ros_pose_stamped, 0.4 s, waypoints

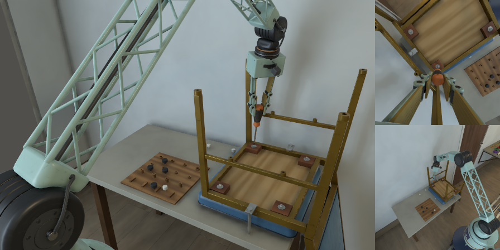R 614 -732 287, 15 2 -99, 3 100 2, 32. Base. Camera -447 -189 803, 87 -20 -44, -25 -97 -6
pose: {position: {x: 0.6145, y: -0.7321, z: 0.2868}, orientation: {x: 0.014, y: 0.997, z: 0.011, w: 0.076}}
gripper: {position: 0.0319}
base: {forward: 0.0000, left: 0.0000, turn_left: 0.000}

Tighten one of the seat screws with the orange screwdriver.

pose: {position: {x: 0.6145, y: -0.7296, z: 0.2910}, orientation: {x: -0.155, y: 0.985, z: 0.003, w: 0.074}}
gripper: {position: 0.0000}
base: {forward: 0.0002, left: 0.0001, turn_left: 0.000}
